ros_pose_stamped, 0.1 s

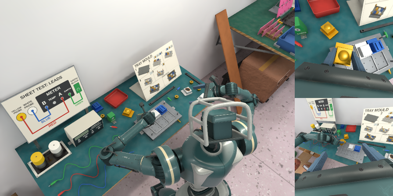R 356 -96 372, 52 66 -54, 78 -63 -1, 110. L 488 147 100, 61 -9 -78, -14 -99 1, 46. Base. Camera -323 498 1362, 58 -26 -77, -37 -93 4
right_pose: {position: {x: 0.3562, y: -0.0959, z: 0.3718}, orientation: {x: -0.792, y: -0.377, z: -0.431, w: 0.211}}
right_gripper: {position: 0.1100}
left_pose: {position: {x: 0.4884, y: 0.1466, z: 0.1003}, orientation: {x: 0.942, y: -0.068, z: 0.327, w: 0.026}}
left_gripper: {position: 0.0464}
base: {forward: 0.0000, left: 0.0000, turn_left: 0.000}

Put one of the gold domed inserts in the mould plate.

right_pose: {position: {x: 0.3559, y: -0.0959, z: 0.3719}, orientation: {x: -0.792, y: -0.377, z: -0.431, w: 0.212}}
left_pose: {position: {x: 0.4906, y: 0.1339, z: 0.0987}, orientation: {x: 0.945, y: 0.013, z: 0.328, w: -0.002}}
left_gripper: {position: 0.0368}
